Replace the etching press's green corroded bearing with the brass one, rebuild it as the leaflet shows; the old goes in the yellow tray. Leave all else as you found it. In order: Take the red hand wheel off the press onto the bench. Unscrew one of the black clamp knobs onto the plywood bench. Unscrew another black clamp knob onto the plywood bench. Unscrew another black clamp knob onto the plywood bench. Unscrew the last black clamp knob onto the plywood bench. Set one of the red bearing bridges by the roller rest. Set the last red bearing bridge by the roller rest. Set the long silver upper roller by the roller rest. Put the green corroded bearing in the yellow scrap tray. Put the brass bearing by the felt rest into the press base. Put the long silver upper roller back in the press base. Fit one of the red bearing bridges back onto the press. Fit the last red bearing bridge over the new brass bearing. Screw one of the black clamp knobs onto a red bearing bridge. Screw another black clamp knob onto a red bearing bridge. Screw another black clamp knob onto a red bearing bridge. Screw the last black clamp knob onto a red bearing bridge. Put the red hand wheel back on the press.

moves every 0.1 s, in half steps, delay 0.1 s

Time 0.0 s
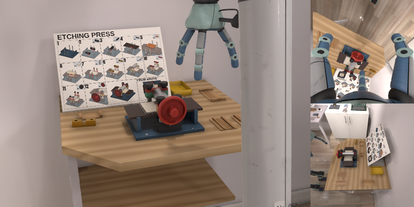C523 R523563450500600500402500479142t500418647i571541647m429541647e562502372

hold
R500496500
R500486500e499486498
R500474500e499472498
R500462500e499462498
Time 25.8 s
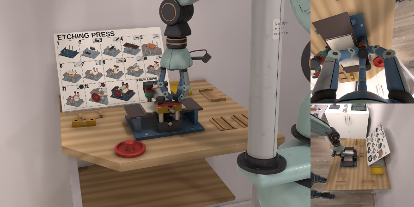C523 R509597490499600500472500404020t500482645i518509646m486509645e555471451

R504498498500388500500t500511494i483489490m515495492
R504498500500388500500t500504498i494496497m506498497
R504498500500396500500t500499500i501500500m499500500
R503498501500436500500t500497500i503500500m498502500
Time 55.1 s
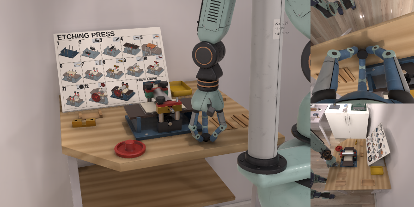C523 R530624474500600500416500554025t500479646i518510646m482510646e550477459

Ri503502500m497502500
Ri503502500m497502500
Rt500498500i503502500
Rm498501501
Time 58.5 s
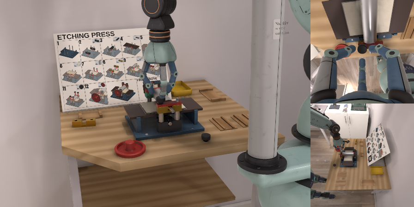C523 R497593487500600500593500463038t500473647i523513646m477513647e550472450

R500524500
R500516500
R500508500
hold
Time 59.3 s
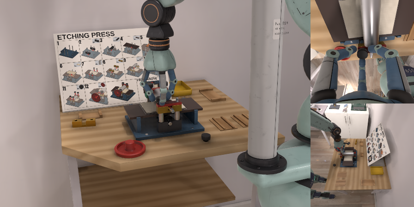C523 R497597487500600500593500463029t500479647i520512647m480511647e548474451

Rt500503499i496498499m503498499
Rt500509496i489494495m511494495
Rt500513493i484491491m516491491
Rt500513494m516491491
hold
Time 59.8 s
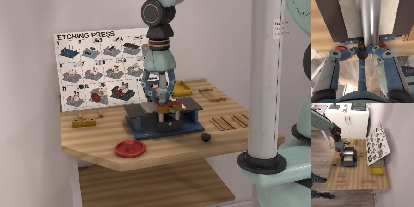C523 R496597487500600500593500463022t500482646i517510646m483509646e548474451

Ri485491492
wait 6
R502498499502484499500
R502498499500466500500
R502498499500460500500
R500498500500460500500t500513494i486489491m518494491
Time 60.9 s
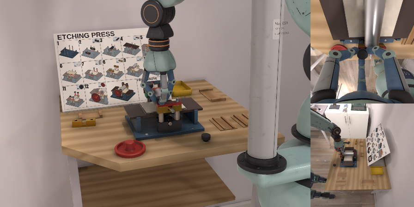C523 R497597487500600500598500479022t500482646i515511646m482507646e548474451

R500498500500458500500t500515493i485486490m522495489
R502498499500456500500t500517492i484483488m525495488
R502498499500448500500t500517491i484481487m527496486
R502498499498436501500i485479487m528497486
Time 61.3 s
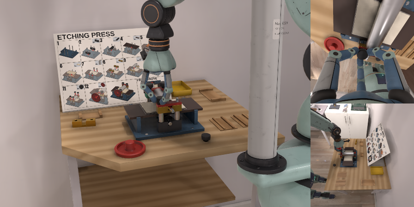C523 R497597487500600501599500511022t500482646i513514645m481504645e548474451

R502498499498416501500i486478487
R502496499500398500500
R500496500500388500500
R497498504500388500500i479485486m522494488
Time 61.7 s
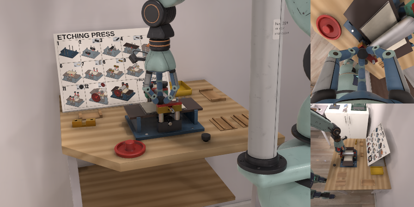C523 R497597486500600500570500571021t500482646i519508646m486509645e548474451

R495498504500388500500m519492488
R495498504498386501500
R495498503498388501500
R495498503500388500500i477486485
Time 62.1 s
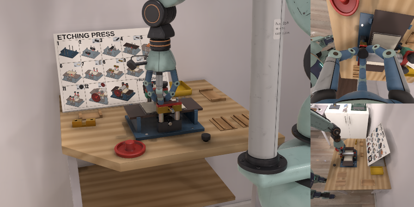C523 R497597487500600500482500598021t500482646i519508646m486509645e548474451

R496496500500388500500
R496496500498388501500
R496498500498388501500
R496498497500388500500
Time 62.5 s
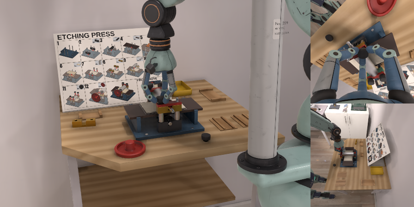C523 R497597487500600500420500560021t500482646i519509646m486509645e548474451

R496496497500388500500i477486486
R498496496498388501500
R498498496498388501500
R498498496500388500500
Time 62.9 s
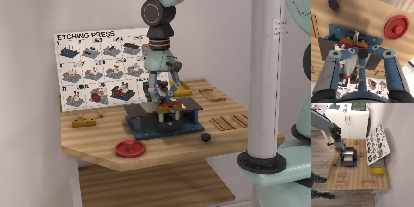C523 R497597487500600500402500479021t500483646i518509646m485509645e548474451

R500496496500388500500
R500496496500388500500
R503498496500388500500
R503498496500388500500
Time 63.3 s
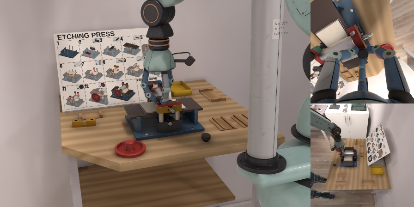C523 R496597487500600500452500412021t500482646i518509646m485509645e548474451

R504496498499388498500
R504496498497388499500t500513494i482489490m515494492
R504498498498388501500t500504498i494496497m506498498
R504498500500396500500t500499500i501500500m499501500
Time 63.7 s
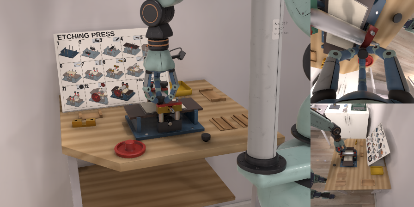C523 R496597487501600500535500406021t500482646i518510646m485509645e548474451

R504498500500436500500t500497500i503501500m498502500
R503498501500478500500t500496500i505502500m497503500
Rt500493500i506503500m496505500
Ri503502500m495505500
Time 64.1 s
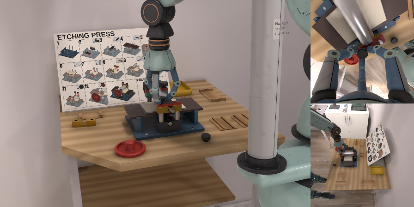C523 R497597487501600500569500427031t500477646i522512646m480511646e548474451

Rm496503500
Ri500501501m498501501
hold
R497502499
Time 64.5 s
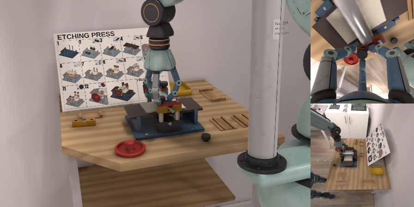C523 R497597487501600500569500427039t500473646i524514647m476514647e548474451

Rm500499500
hold
hold
R501496502500550500500
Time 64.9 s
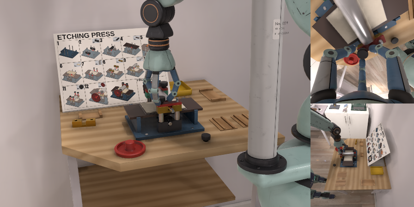C523 R496597486501600500565500424038t500473646i524514647m476514647e548474451

R500492500500600500500
R500494500500616500500
R500498500502616499500
R500500500502618499500
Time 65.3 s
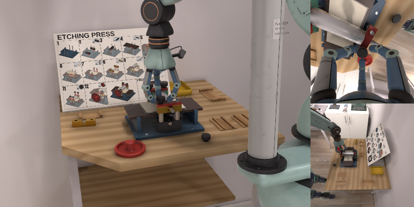C523 R496596487501600500483500402038t500473646i524514647m476513647e548473451

R500500500500618500500
R500500500500620500500
R500500500502618499500
R500500500502618499500
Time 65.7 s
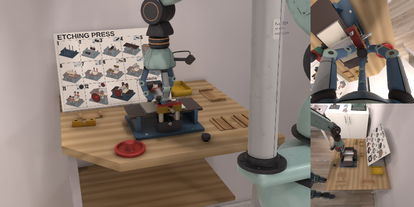C523 R496596487501600500412501453038t500473646i524514647m476513647e548473451

R500500500500616500500
R500500500500616500500
R500500500500618500500
R500500500502618499500
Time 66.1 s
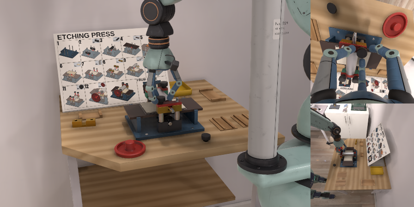C523 R496596487500600500408500540038t500473646i524514647m476513647e548473451

R500500500502618499500
R500500500500616500500
R500500500501618502500
R500500500502618499500
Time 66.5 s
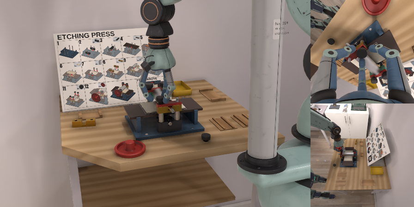C523 R496596487500600500474500597038t500473646i524514647m476513647e548473451

R500500500502618499500
R500500500500618500500
R500500500501618502500
R500500500502618499500
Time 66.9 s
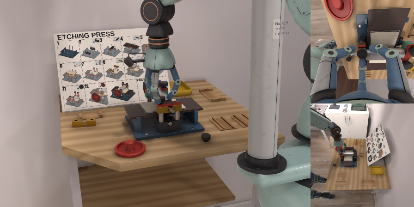C523 R496596487500600500550500587038t500473646i524514647m476513647e548473451

R502500499502618499500
R500502500502618499500
R500504500500618500500t500504501i495497500m505498500
R500504500500618500500
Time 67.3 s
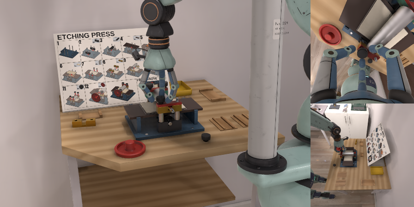C523 R496596486500600500599500515037t500474646i523513647m477513647e548474451

R500504500502610499500t500504500i495497500m505497500
R500504500502566499500i498499499m501499499
R500502500500524500500t500505498i494497497m505497498
R500500500t500504500i498499500m502499500
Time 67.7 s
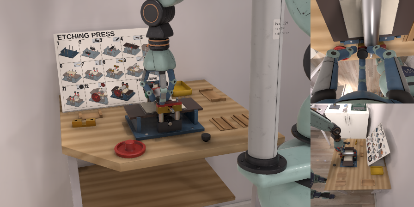C523 R497597487501600500593499463027t500478646i518510646m482511646e548474451

Rt500503499i495497498m504497499
R500500500500490500500t500505498i491495496m508495496
R500500500500450500500t500506497i490494495m509495495
R500500500500406500500
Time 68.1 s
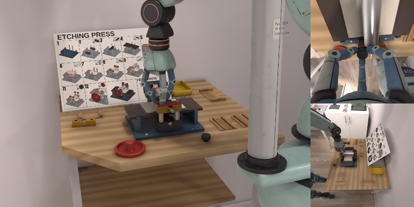C523 R497597487501600500599499488023t500480646i516510646m483509646e548474451

R500498500500386500500m509497496
R500498500498384501500t500507497i490493495m511496495
R500498500498382501500t500508497i488492494m512495495
R500498500498380501500t500508496m513495494
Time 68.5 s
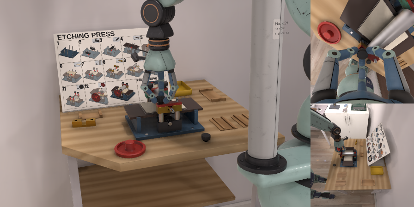C523 R497597487500600500571500570022t500480646i516510646m483509646e548474451

R500498500500382500500
R500498500500382500500
R500498500498382501500
R500498500498382501500
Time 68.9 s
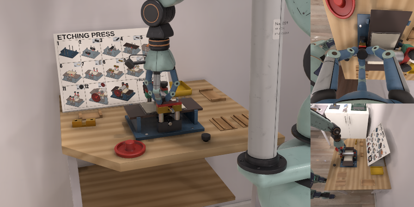C523 R497597486500600500500500600022t500480645i516510646m483509646e548474451

R498498501498384501500
R498498501500382500500
R500498500500380500500
R500498500500382500500
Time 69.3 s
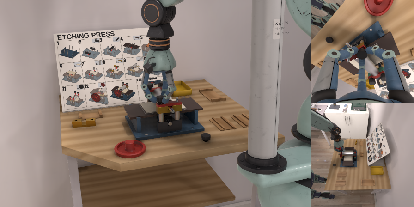C523 R497597487500600500416500554022t500480646i516509646m483508645e548474451

R500498500499382498500
R500498500499382498500
R498498501498382501500m513497494
R500498500498382501500
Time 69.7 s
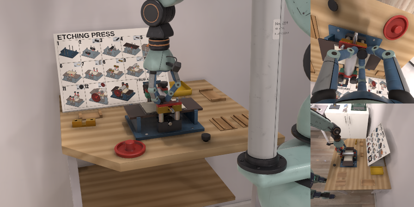C523 R497597487500600500406500467022t500480646i516509646m484508645e548474451

R500498500500382500500
R499498498500382500500
R499498498500382500500
R500498500500384500500
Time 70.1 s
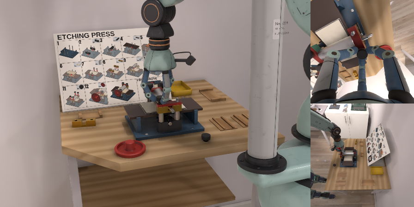C523 R497597487500600500456500410022t500480646i517509646m484509645e548474451

R500498500500382500500
R500498500500382500500t500507497i491494495m509497496
R500498500500384500500t500502499i497498499m503499499
R500498500500390500500t500499500i501500500m499500500
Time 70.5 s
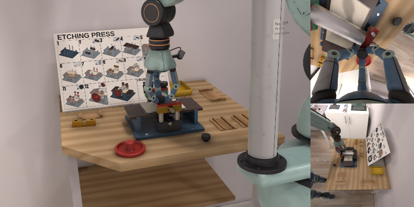C523 R497597487500600500552500415024t500480646i517510646m483509646e548474451

R500498500500430500500t500497500i503501500m497502500
Rt500495500i504502500m497502500
R500500500t500496500
R500502500500500500500t500498500i503502500m497502500
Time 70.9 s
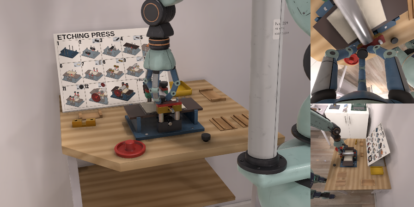C523 R497597487500600501568500427032t500475646i521511646m480511646e548474451

Rt500499501
R500500500500508500500t500499501i502502500m498502501
R500496500500550500500m498502501
R500492500500594500500t500499500
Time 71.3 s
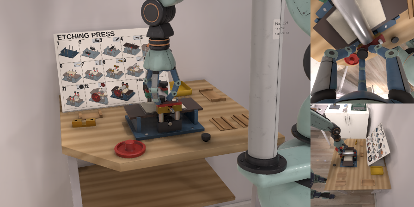C523 R497596487500600501556500417036t500474647i523513646m478513646e548473451

R500494500500614500500
R500498500500618500500
R500500500500618500500
R500500500500616500500
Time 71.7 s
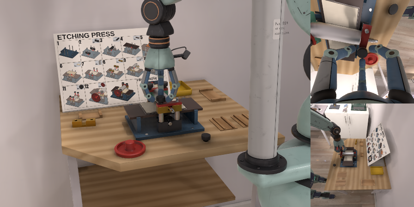C523 R497596487500600500471500404037t500473646i523514647m477513647e549473451

R500500500502618499500
R500500500502618499500
R500500500500616500500
R500500500500616500500
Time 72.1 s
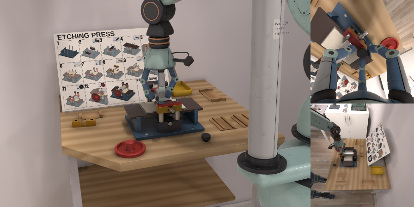C523 R497596486500600500407500463037t500473646i523514647m477513647e549473450

R500500500500618500500
R500500500500618500500
R500500500500618500500
R500500500500618500500
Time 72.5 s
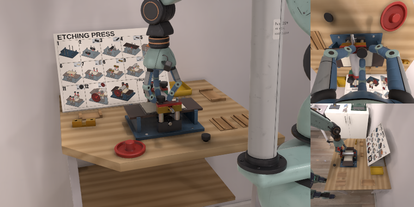C523 R497596486500600500420500559037t500473646i523514647m477513647e549473451

R500500500502616499500
R500500500502618499500
R500500500500618500500
R500500500500618500500
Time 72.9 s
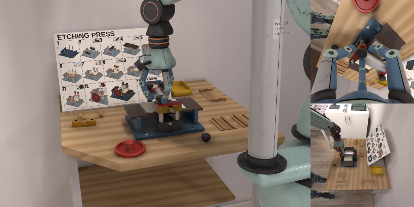C523 R497596486501600500485500599037t500473646i523514647m477513647e549473451

R500500500502618499500
R500500500503618501500
R500500500503616501500
R500500500500616500500
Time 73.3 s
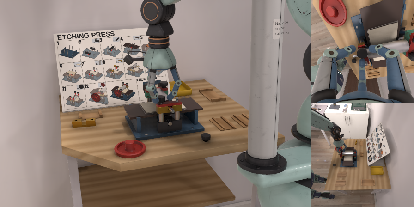C523 R497596487500600500576500565037t500473646i523514647m477513647e549473451

R500502500500618500500
R500504500502618499500t500504500i496497500m504497500
R500504500502616499500
R500504500500610500500t500504500i496498500m504497500
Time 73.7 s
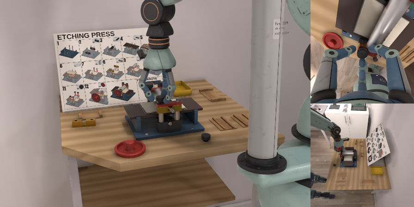C523 R496596487500600500600500492032t500476646i521512647m479512647e548474451

R500502500500568500500t500504500i496498500m504498500
Rt500502500i497499499m503499499
Rt500505498i493496497m507496497
Rt500508496i488493494m512493494
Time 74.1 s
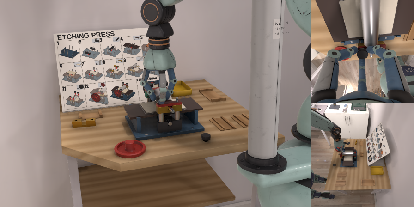C523 R497597487500600500593500463024t500480646i518510646m483510646e548474451

R500500500500492500500t500506498i491495496m509495496
R500500500500450500500
R500500500500406500500
R500500500500386500500t500505498i491495496m509496496
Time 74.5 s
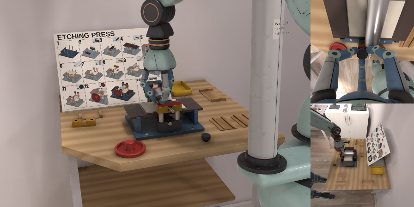C523 R497597487501600500600499499023t500481646i517510646m483509646e548474451

R500500500498382501500t500506497i490494495m511495495
R500500500498384501500t500507496i489493494m512495494
R500500500498382501500i488493494m513494494
R500498500500382500500t500508497
